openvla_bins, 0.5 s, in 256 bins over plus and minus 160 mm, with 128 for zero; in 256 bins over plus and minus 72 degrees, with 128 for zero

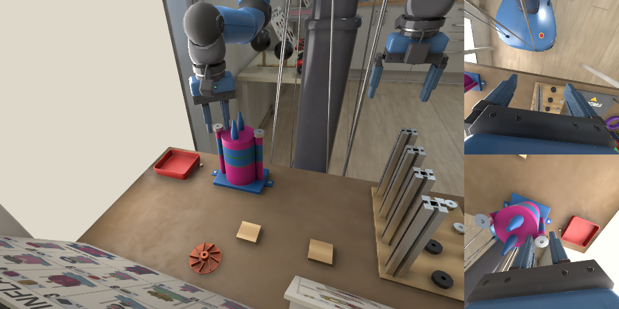R -35 -73 595, 9 79 60, -98 18 -10, 32. L 379 -142 549, 8 80 60, 93 15 -33, 94. Base. Camera 462, -8 -80 -60

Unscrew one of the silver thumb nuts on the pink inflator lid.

128 128 128 126 112 117 54 128 128 128 128 128 128 255 128 128 128
